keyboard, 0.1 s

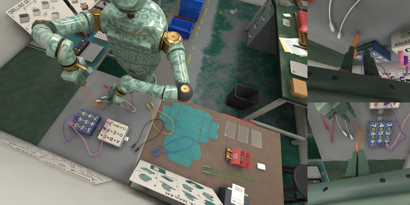R -300 575 384, -1 100 0, -15 0 -99, 2. L -224 778 391, -60 79 -12, 21 1 -98, 21. Base. Camera 875, 5 89 45, 100 -6 0

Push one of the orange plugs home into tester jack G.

R> x1
